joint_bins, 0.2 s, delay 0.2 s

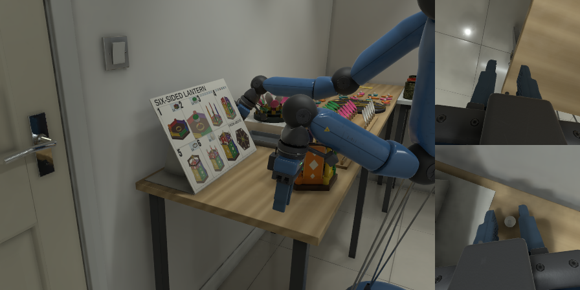R joints -2 39 51 18 -59 -33, 762 -128 50, 50 28 -82, 50 -87 0, 31. L joints 31 -9 128 0 -113 -25, 337 369 71, 10 5 -99, 10 -99 -4, 31. Torso joints 672. Base. Camera 85 1095 489, 48 -81 -34, -86 -51 0

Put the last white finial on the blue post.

128 129 119 130 136 124 84 128 128 128 128 128 128 84 128 128 128 128
